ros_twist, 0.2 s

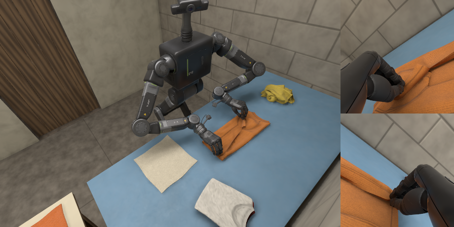R 437 -159 829, 57 2 -82, 82 3 57, 0, tips 14 39 125, 21 49 125, 4 49 125, -13 47 122, -28 49 109. L 366 132 842, 51 14 -85, -82 -22 -52, 0, tips 13 -40 124, 20 -47 124, 4 -46 125, -13 -47 122, -28 -49 110. Base. Camera 790 -679 1712, -61 39 -69, 61 79 -9

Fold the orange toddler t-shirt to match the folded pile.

right_twist: {linear: {x: -0.002, y: -0.001, z: 0.003}, angular: {x: 0.00, y: 0.31, z: 0.00}}
right_gripper: {position: 0.000}
right_thumb: {thumb_x: -0.006, thumb_y: -0.110, thumb_z: 0.025}
right_index: {index_x: 0.006, index_y: 0.104, index_z: 0.024}
right_middle: {middle_x: -0.002, middle_y: 0.095, middle_z: 0.017}
right_ring: {ring_x: -0.005, ring_y: 0.081, ring_z: 0.010}
right_little: {little_x: -0.013, little_y: 0.072, little_z: 0.010}
left_twist: {linear: {x: -0.002, y: -0.001, z: 0.008}, angular: {x: -0.06, y: 0.18, z: 0.00}}
left_gripper: {position: 0.001}
left_thumb: {thumb_x: -0.003, thumb_y: 0.110, thumb_z: 0.023}
left_index: {index_x: 0.009, index_y: -0.111, index_z: 0.027}
left_middle: {middle_x: -0.008, middle_y: -0.099, middle_z: 0.017}
left_ring: {ring_x: -0.005, ring_y: -0.079, ring_z: 0.010}
left_little: {little_x: -0.013, little_y: -0.078, little_z: 0.010}
cmd_vel: {linear: {x: 0.000, y: 0.000}, angular: {z: 0.00}}
